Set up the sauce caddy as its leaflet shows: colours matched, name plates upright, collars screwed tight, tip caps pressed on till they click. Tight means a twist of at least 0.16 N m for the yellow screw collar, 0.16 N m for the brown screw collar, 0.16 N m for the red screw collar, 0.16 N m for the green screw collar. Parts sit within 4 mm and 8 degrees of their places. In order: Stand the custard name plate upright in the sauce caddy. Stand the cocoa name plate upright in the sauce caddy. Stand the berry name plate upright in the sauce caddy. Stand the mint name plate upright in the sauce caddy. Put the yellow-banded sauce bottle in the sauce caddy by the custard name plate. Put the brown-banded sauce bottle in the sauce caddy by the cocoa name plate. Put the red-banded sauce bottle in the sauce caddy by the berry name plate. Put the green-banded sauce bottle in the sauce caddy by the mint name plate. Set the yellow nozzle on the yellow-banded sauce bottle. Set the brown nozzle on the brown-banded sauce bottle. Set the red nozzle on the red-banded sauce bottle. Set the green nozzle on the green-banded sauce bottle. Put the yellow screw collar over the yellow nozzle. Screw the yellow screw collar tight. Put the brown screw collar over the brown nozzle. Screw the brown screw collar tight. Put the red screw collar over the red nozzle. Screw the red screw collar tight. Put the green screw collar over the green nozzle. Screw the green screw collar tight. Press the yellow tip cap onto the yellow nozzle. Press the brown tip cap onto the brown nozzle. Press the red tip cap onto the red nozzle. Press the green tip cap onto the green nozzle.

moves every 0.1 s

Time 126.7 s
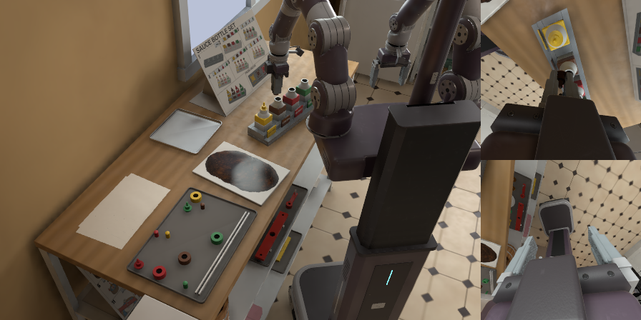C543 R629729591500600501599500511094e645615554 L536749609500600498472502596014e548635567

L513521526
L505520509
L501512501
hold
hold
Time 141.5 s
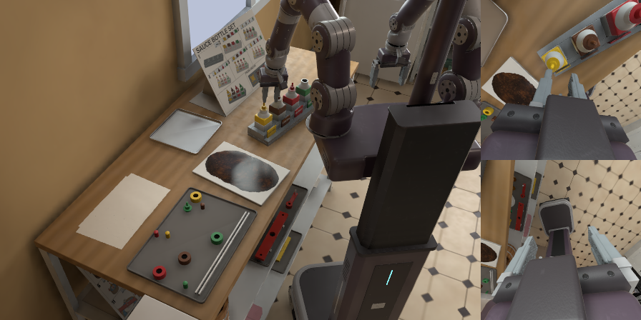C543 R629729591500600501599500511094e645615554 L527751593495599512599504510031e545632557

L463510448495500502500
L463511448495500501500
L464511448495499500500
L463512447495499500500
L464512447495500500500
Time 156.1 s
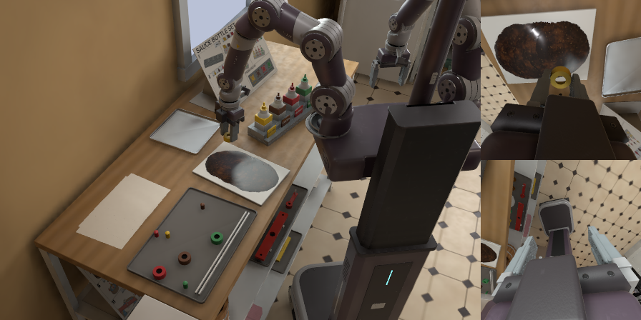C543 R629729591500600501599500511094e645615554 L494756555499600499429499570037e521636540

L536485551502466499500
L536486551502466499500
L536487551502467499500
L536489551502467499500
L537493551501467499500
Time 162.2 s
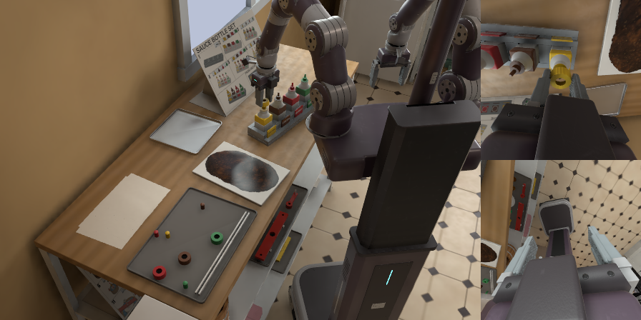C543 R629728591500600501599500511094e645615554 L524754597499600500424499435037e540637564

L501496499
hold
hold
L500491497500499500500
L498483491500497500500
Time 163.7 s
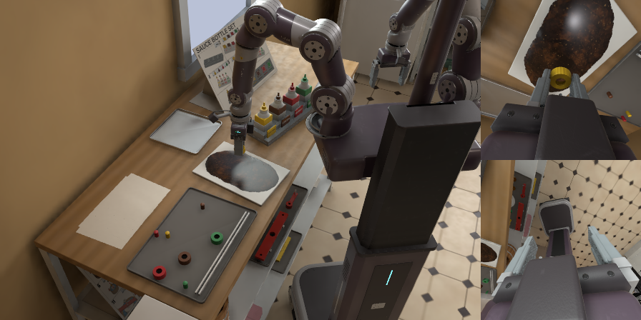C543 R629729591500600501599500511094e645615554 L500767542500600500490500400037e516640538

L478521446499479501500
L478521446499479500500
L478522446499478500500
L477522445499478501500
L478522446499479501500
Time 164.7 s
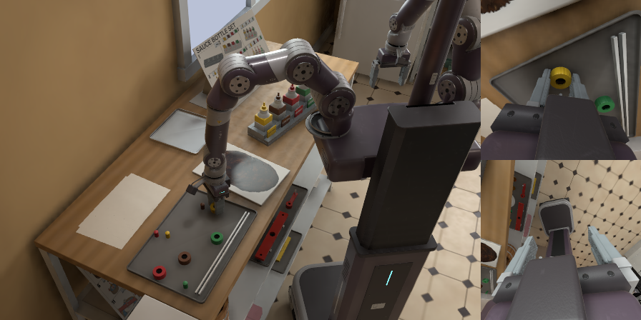C543 R629728591500600501599500511094e646615554 L481789500500600499548499412037e498663504

hold
hold
hold
hold
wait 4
L502499500
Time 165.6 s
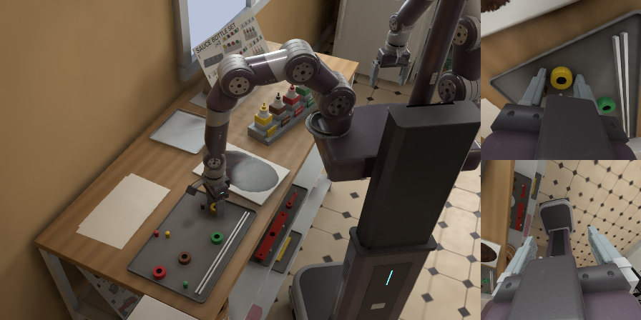C543 R629729591500600501599500511094e645615554 L481789500501600499548499412052e498664504

hold
L501499500
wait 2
L501501500
L502502499
L502501499500500501500
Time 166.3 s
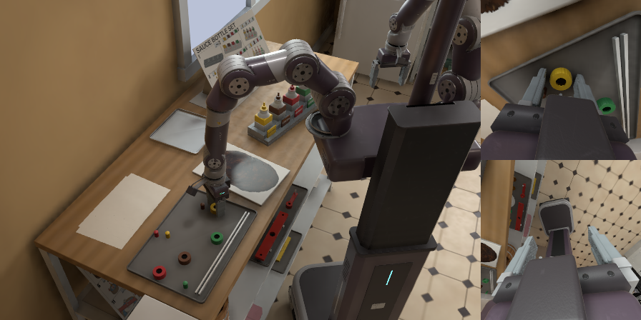C543 R629729591500600501599500511094e645615554 L482790500501600499548499412052e498664503

L501500500500500501460
L501500500500500500460
L501499500500500500463
hold
L500498500500499500500
L501490501500496500500
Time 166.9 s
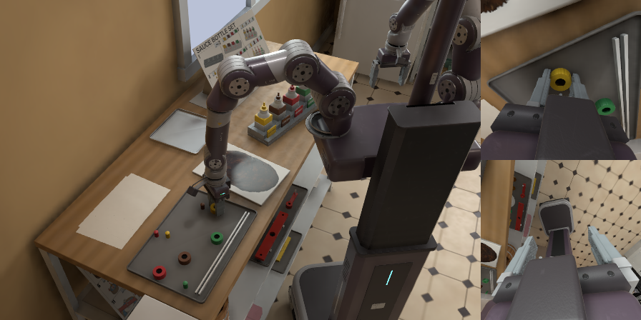C543 R629729591500600501599500511094e645615554 L482790500500600499548499412037e498664503

L502479503500491500500
L506470512500478500500
L510465521500465500500
L514468528500460499500
L515475532501459499500
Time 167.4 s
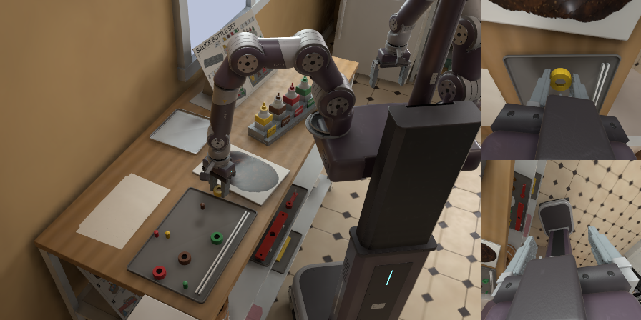C543 R629729591500600501599500511094e645615554 L485775508500600498583499445037e505650511

L515479533501457499500
L515482534501456500500
L515485534501457500500
L516486534501458499500
L516486535501457499500
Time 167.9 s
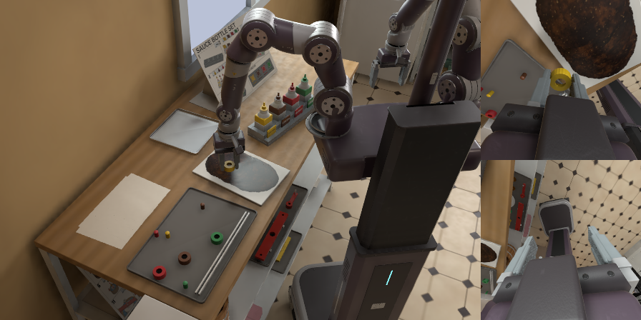C543 R629729591500600501599500511094e645615554 L493765527501600498597500524037e513641524

L516487535501457500500
L516489535502458500500
L515490535502457500500
L515490535501456500500
L516490536501457500500
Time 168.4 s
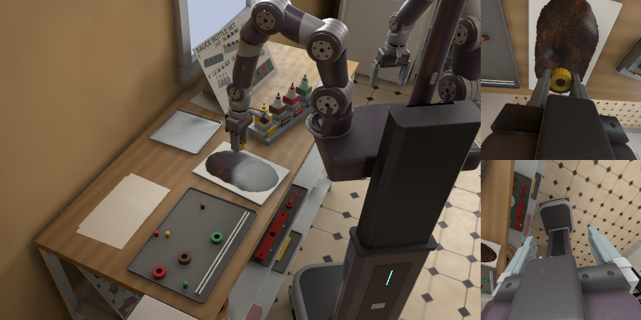C543 R629729591500600501599500511094e645615554 L501759546500600499547501588037e522636536

L516490535502458500500
L516491535502457499500
L516491535502456499500
L516491535501457500500
L516492535501457500500
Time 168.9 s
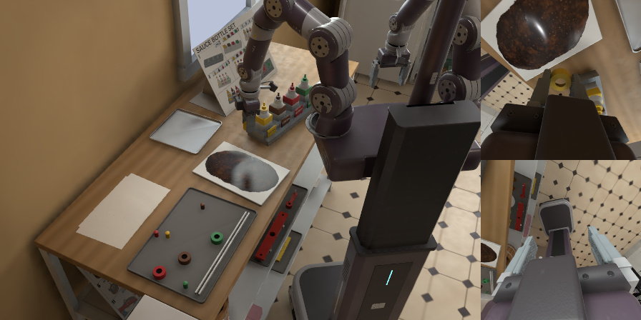C543 R629729591500600501599500511094e645615554 L509755565500600499467501595037e530633546

L515492535502457500500
L515492534502457499500
L516493534501458499500
L516494535501458500500
L516494535501457500500
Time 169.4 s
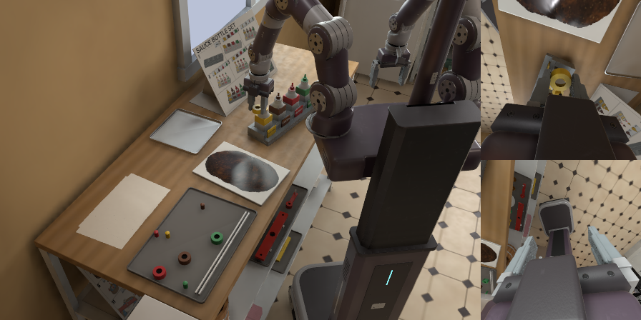C543 R629729591500600501599500511094e645615554 L518751584499600499409499540037e538633555

L516497534501457500500
L515501533501459500500
L510509522501472500500
L505515510501485500500
L502511503
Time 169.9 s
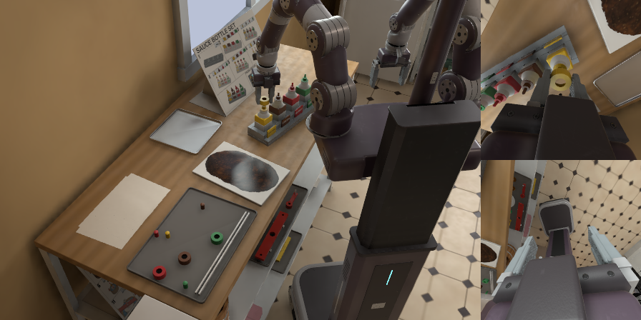C543 R629729591500600501599500511094e645615554 L524754598499600499402499481037e541638563

L501503500501499500500
L501499499
hold
hold
hold
hold
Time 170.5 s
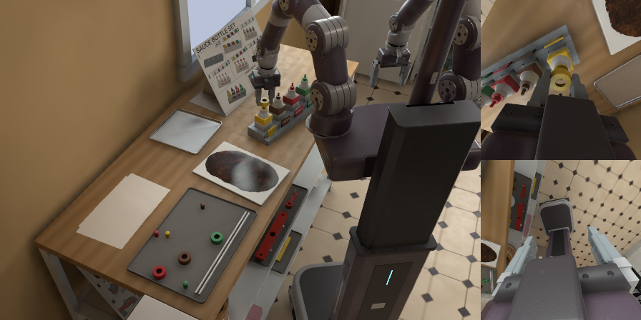C543 R629729591500600501599500511094e645615554 L524755598499600500402499480037e541639564

L500499498
hold
hold
hold
L501503499
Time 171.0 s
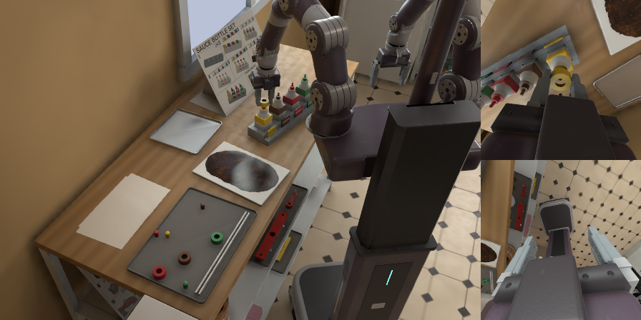C543 R629729591500600501599500511094e645615554 L524755597499600500402499480037e541639564

L501506498500500499500
L501507498
L500507499
L500506500
L501504500
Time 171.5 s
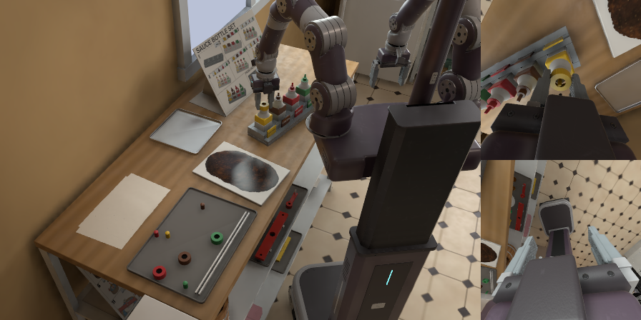C543 R629729591500600501599500511094e645615554 L524759597500600499402500480037e539642565

L501503499
L501503498
L501504499
L501505499500503500500
L500503499501522500500
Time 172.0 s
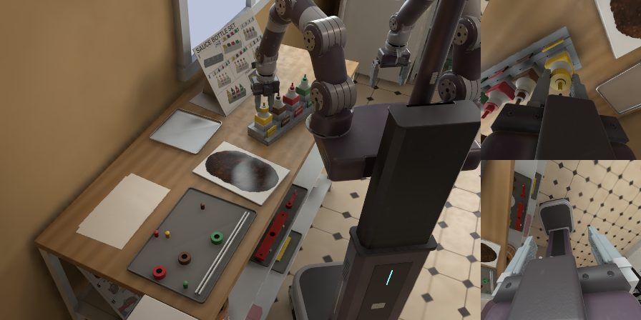C543 R629729591500600501599500511094e645615554 L524762597500600499402500482037e539643567

L500502499501543500500
L500502500500552501500
L500502500500554501500
L500502500500554500500
L500502500500554500500
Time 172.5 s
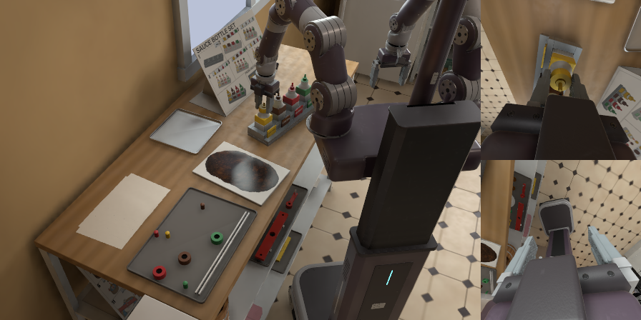C543 R629729591500600501599500511094e645615554 L524762597501600500427500569037e539643567

L501502500500554500500
L501502500500554500500
L501502499501554500500
L501502499501554500500
L501502500500554500500
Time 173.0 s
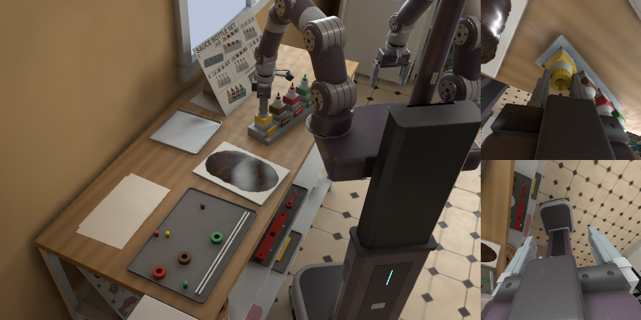C543 R629729591500600501599500511094e645615554 L524762597501600500521500598037e538644567

L501502500500554500500
L501502499501554500500
L501501499501554500500
L501502499500554500500
L501502499500554500500
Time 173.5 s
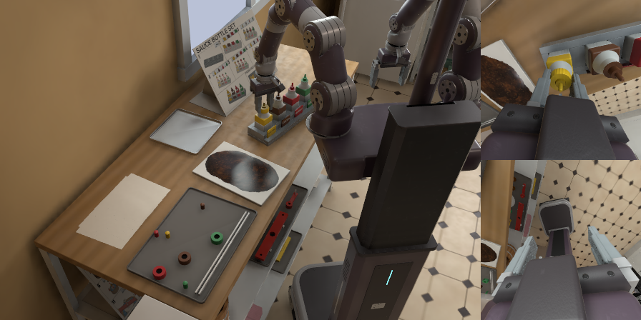C543 R629729591500600501599500511094e645615554 L524762597501600499595499532037e538644567

L501501499500554500500
Re500500501 L501502499500554500500e502504498
L501501499500554500500
L501501498501554500500
L501501499500554500500
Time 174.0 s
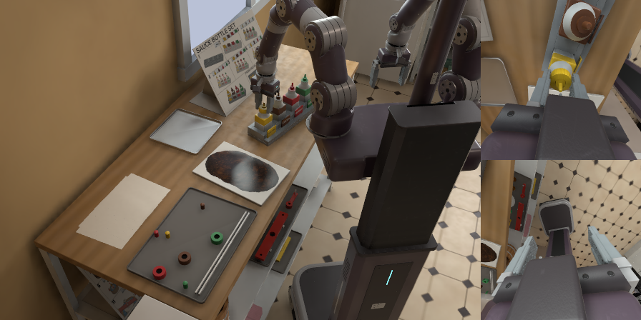C543 R629729591500600501599500511094e645615554 L524762597500600498576499435037e539645566

L501501499500554500500
L500501499500554500500
L500501498500554500500
L500501498500554500500
L500501499500554500500
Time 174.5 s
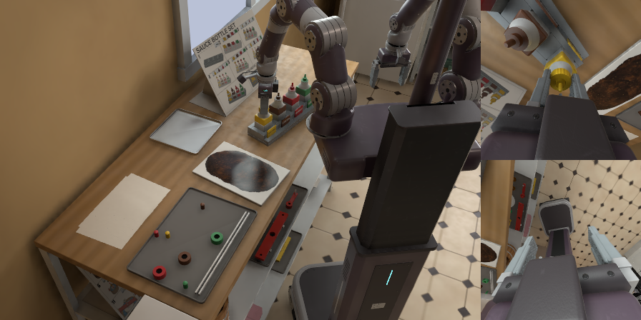C543 R629729591500600501599500511094e645615554 L524763597499600499483499401037e539644566

L500501499500554500500
L500501499500550500500
L500501499500531500500
L500501499500510500500
hold
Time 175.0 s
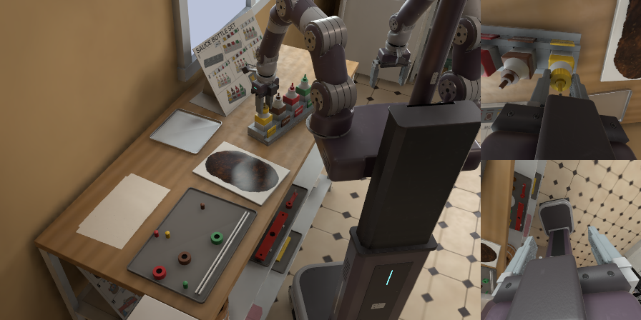C543 R629729591500600501599500511094e645615554 L524763597500600499425499434037e539644566

hold
L500501499500500500510
hold
hold
hold
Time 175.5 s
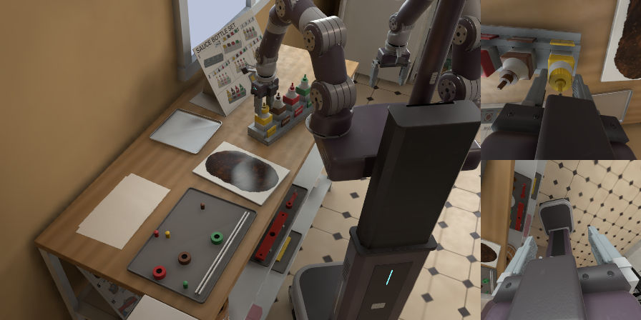C543 R629729591500600501599500511094e645615554 L524763597500600499424499434047e539645567

L501498498500489500500
L501498498500469500500
L501498499500456500500
L501498500500451500500
L501499500500451501500
